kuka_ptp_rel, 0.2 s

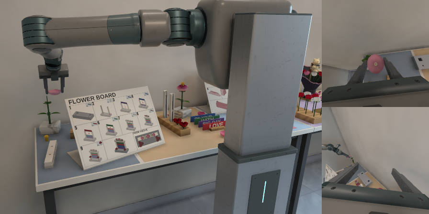R joints 44 34 -15 117 -104 72 7, 658 -128 485, 51 79 -35, 76 -60 -25, 128. L joints 76 83 -92 92 -107 39 23, 632 660 236, 60 6 -80, 10 -100 0, 61. Torso joints 805. Base. Camera -806 600 585, 90 -32 -31, -33 -94 1

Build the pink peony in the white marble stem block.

R: PTP_REL {A1 0.02, A2 -0.03, A3 -0.04, A4 -0.09, A5 -0.02, A6 -0.01, A7 -0.04}
L: PTP_REL {A1 -0.01, A2 -2.37, A3 0.51, A4 -5.95, A5 4.56, A6 -0.31, A7 -5.79}
L: GRIP(59.6)
